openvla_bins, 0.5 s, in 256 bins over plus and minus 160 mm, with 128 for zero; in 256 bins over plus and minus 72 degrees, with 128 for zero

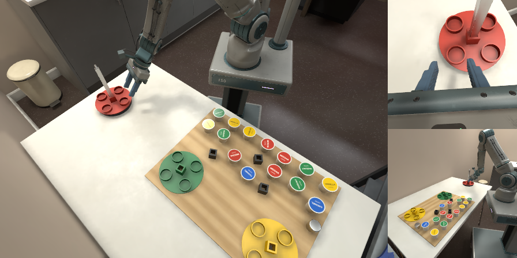R -278 -171 898, -52 70 49, -52 -71 47, 50. Base. Camera 743, -3 -54 -84

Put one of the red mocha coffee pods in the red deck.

193 184 90 131 129 118 133 128 128 128
